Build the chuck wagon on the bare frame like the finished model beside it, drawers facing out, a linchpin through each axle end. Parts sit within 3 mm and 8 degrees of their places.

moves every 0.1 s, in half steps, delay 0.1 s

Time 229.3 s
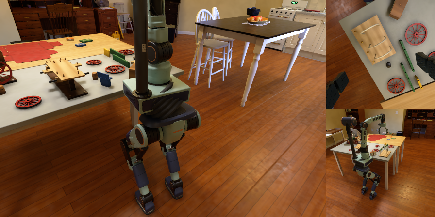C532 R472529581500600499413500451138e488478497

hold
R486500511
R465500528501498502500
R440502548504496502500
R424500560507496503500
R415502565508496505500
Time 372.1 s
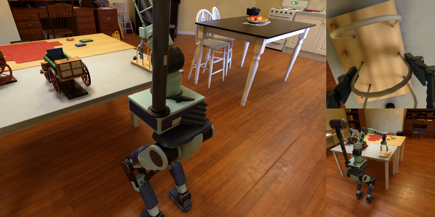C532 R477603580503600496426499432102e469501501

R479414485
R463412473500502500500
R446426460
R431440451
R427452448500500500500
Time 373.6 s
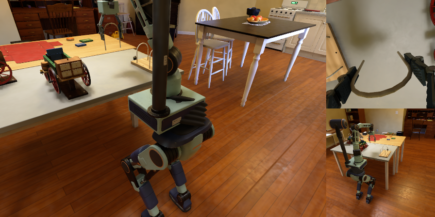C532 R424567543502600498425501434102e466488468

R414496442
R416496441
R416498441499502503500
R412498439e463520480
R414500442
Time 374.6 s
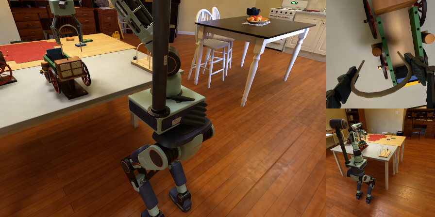C532 R378565510501600500424501435102e448498459

R453512468499502503500
R472512480
R488506491
hold
R500500500
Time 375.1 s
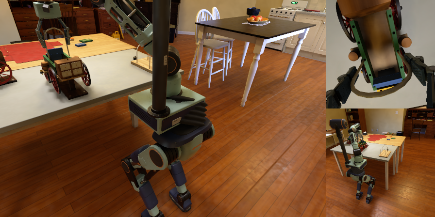C532 R366568502500600499424500436102e442504458

hold
hold
R500504500
R500510500
R498518501
R498524501
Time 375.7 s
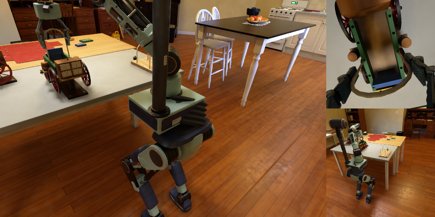C532 R366569502500600499424500436102e442504458

R500528500e493504488
R500528500e493504488
R499528498502500499500e496504493
R500526500
R500522500
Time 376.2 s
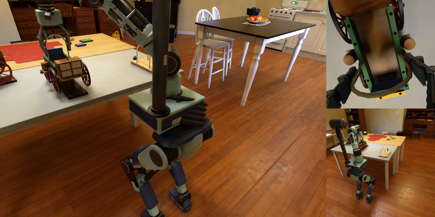C532 R366577502501600500424500435102e440505456

R500518500
hold
hold
R500502500500500500513
hold
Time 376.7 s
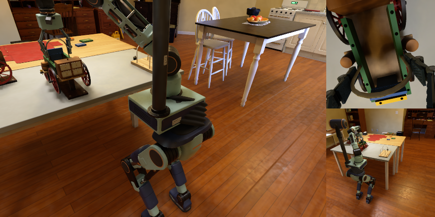C532 R366580502501600500424500435102e440505456

hold
hold
R500494500
R500472500
R500444500
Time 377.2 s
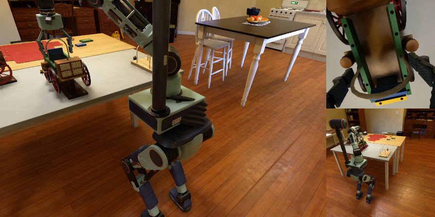C532 R366580502501600500424500435116e440505456

R500418500
R501404502
R510414508
R521440515
R541460534
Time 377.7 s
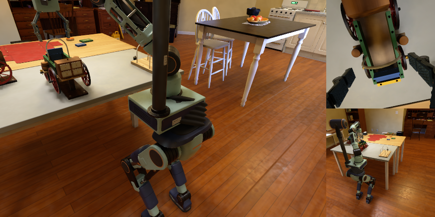C532 R366559503500600500424500435116e442504460

R561472552501500502500
R575484562502500503500e546460495
R582490567504498502500
R583496569504498502500
R584498573505500504506
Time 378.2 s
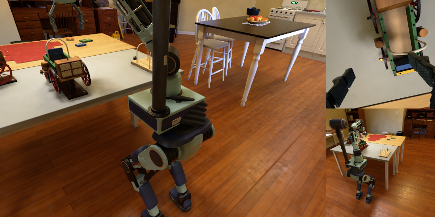C532 R383552516498600501424500435116e452495461

R585500572507500503500
R587500571507500503500
R584502571504500502500
R582502570504500502500
R582506570505500501500e526490512
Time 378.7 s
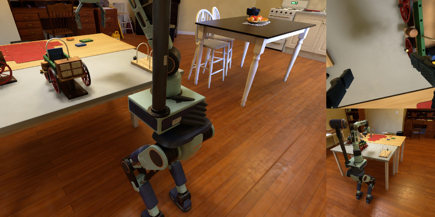C532 R406552536494600505424499434122e466487464

R586506570507500503500e524490513
R581508568505498504500e522494517
R582510570505500504500
R582512570505500501500
R583514569505500501500
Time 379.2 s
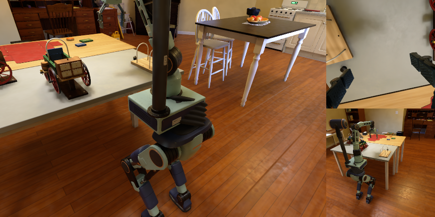C532 R429555556490599509425499434122e472485469

R583520569504500502500
R582524570505500504500
R578530567507500503500
R579536565507500503500
R573546563507498503500e501516544
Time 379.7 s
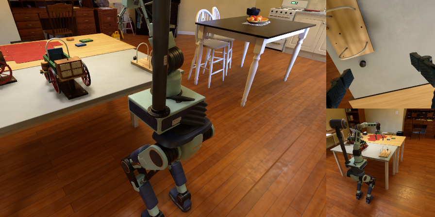C532 R451560575487598513425499433122e476487479

R567556560
R549566547505500501500
R537568534
R520556518504500502500
R507538508
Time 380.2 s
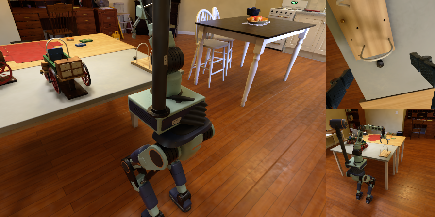C532 R467576589484597516426499433122e476492491

R501520502
hold
hold
hold
R498524501
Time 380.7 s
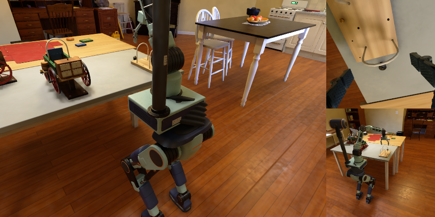C532 R468582590484597517426499433122e476493493

R495550503
R494564506
R494566506e482520520
R494564506
R494558506
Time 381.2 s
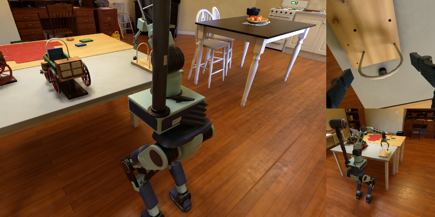C532 R467595591484597517426499433122e473496497

R498546504
R499526503
R498510501
hold
hold
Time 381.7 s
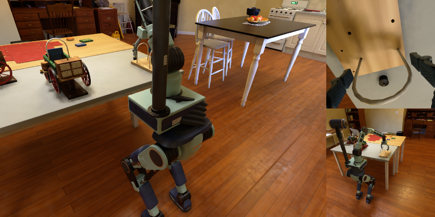C532 R466605592484597517426499433122e472500501

R500500500500500500470
hold
hold
hold
hold
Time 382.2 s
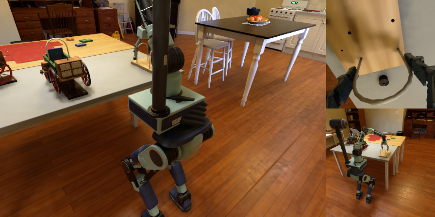C532 R466605592484597517426499433103e472500501

hold
hold
hold
R500474500
R499446498
R497420495
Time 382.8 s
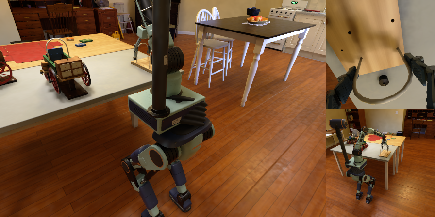C532 R466603592484597517426499433102e472499500

R490408492
R479402485e502476461
R466404474e498478457
R453414465499502498500
R446424460
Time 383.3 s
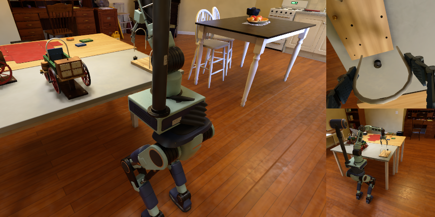C532 R461578589484597518426500433102e474492490

R436432452
R429442447
R423452446
R419460443
R418466442497500499500
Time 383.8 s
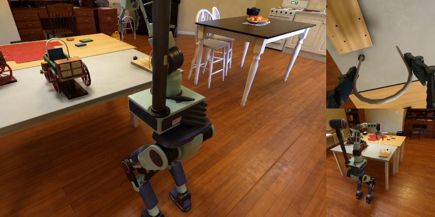C532 R444560575485597518425501433102e474487477

R418472442
R415478439498502501500e483498468
R415482437
R415484439
R414486438
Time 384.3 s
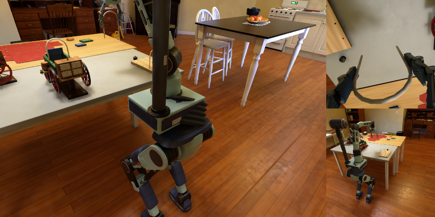C532 R421553559486597517425501434102e471485468

R416492438
R414494438497500499500
R415496439
R416498441e461518482
R414498438
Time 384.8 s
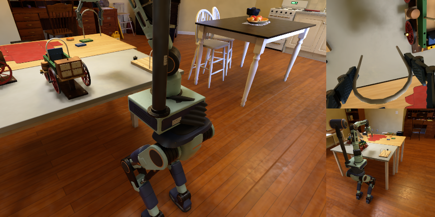C532 R400550543487598516424501435102e464488463

R412500436
R415500439
R415500439498500501500
R414502438
R418506442
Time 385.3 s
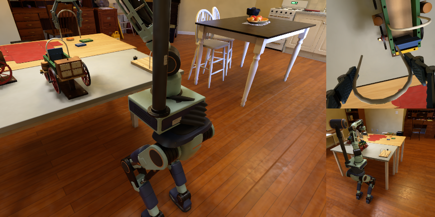C532 R376550526487598516424501435102e452495460

R435524455500502500500
R453548468
R470566481
R485568490e492508479
R495554496e494504483
